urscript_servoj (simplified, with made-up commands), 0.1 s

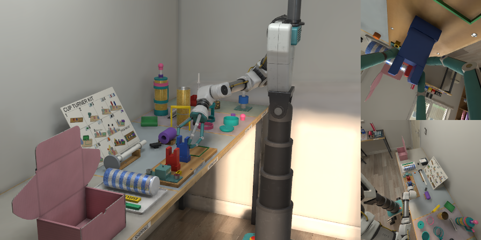R joints 26 44 -69 124 59 -39 -113, 377 96 95, 6 82 -58, -100 9 3, 41, tips 0 -49 200, 14 8 200, -13 8 201. Torso joints 481. Base. Camera -274 2149 869, 30 -91 -30, -95 -32 0
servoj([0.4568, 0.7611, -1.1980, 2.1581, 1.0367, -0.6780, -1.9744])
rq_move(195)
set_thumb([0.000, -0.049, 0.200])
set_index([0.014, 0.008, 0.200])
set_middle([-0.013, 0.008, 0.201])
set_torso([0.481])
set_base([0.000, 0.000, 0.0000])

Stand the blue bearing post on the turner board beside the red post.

servoj([0.4505, 0.7564, -1.2056, 2.1368, 1.0402, -0.6633, -1.9944])
rq_move(217)
set_thumb([0.000, -0.029, 0.198])
set_index([0.007, -0.006, 0.196])
set_middle([-0.006, -0.007, 0.196])
set_base([0.000, 0.000, 0.0001])
